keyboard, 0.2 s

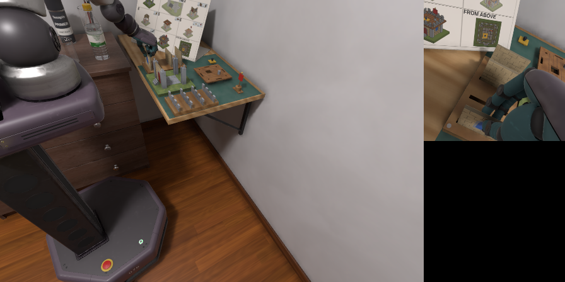R -256 423 918, -13 97 22, 87 0 49, 2, tips 15 38 125, 24 55 126, 6 55 126, -10 41 62, -21 39 56. Base. Camera 1293, 6 73 68, 100 -9 0

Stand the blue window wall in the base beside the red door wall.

> r9 x2 ring 0 0 -1 little 0 0 -1
